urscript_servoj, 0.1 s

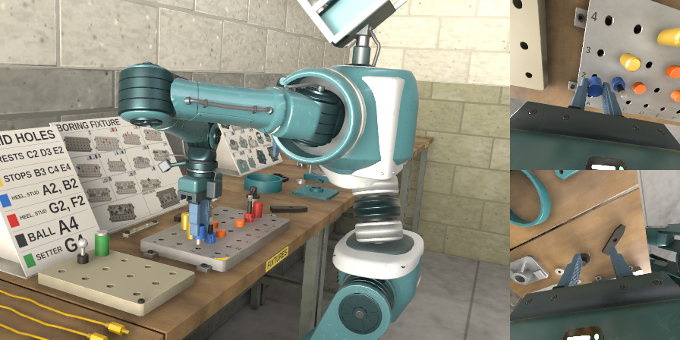R joints 77 83 -69 128 -86 97 -35, 330 -339 167, 0 0 -100, -98 18 0, 50. L joints 102 55 -119 137 81 -72 81, 302 196 72, 0 0 -100, 0 -100 0, 25. Torso joints 429. Base. Camera -266 1133 431, 42 -89 -20, -90 -44 6
servoj([1.3356, 1.4512, -1.2071, 2.2343, -1.5095, 1.6942, -0.6035]) # right
rq_move(138) # right
servoj([1.7821, 0.9669, -2.0733, 2.3850, 1.4135, -1.2605, 1.4079]) # left
rq_move(196) # left
set_torso([0.429])
set_base([0.000, 0.000, 0.0000])

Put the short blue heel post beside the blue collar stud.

servoj([1.7553, 0.9599, -2.0861, 2.3753, 1.3796, -1.2449, 1.4148]) # left
rq_move(218) # left
